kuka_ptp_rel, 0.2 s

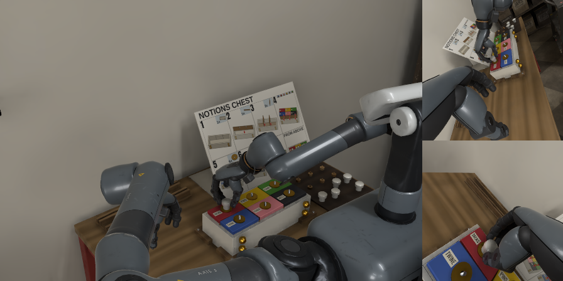R joints 85 56 -89 120 51 -56 72, 552 4 119, 0 0 -100, 90 43 0, 21, tips 16 27 124, 25 65 125, 6 64 125, -13 42 57. L joints 91 116 -83 136 125 -50 -28, 438 259 210, 1 0 -100, -52 85 0, 66, tips 17 -6 124, 27 -88 125, 6 -88 125, -13 -40 67. Torso joints 591. Base. Camera -333 623 936, 73 -47 -50, -54 -84 0

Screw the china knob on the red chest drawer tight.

R: PTP_REL {A1 0.42, A2 -6.25, A3 0.94, A4 -1.38, A5 -1.37, A6 -17.26, A7 22.02}
R: GRIP(5.9)
L: PTP_REL {A1 0.02, A2 -0.02, A3 0.04, A4 0.06, A5 -0.07, A6 0.00, A7 0.12}
L: GRIP(65.8)
